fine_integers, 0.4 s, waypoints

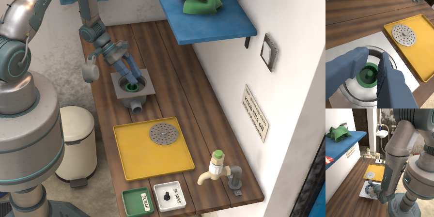R 496 100 932, 43 -62 -66, -81 -59 3, 21. Camera -36 -1185 2176, 33 63 -71, 91 -42 5
49559,9999,93217,22754,-11396,10176,2141

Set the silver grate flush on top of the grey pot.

50946,1777,95934,23538,-9618,10860,3045
